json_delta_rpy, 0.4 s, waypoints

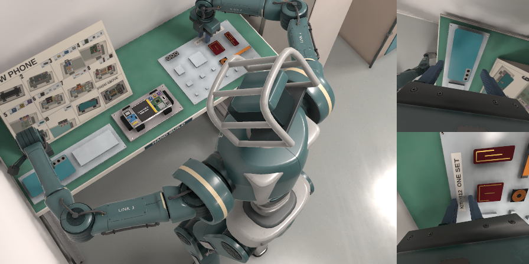R 538 -317 21, -1 -1 -100, -100 2 1, 26. L 509 432 76, 0 0 -100, 99 -16 0, 88. Base. Camera -268 618 1725, 29 -34 -90, -71 -70 4

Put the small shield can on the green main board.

{"right": {"position": {"x": -0.8, "y": 0.8, "z": -7.4}, "rotation": {"roll": 0.0, "pitch": 0.0, "yaw": -0.2}}}
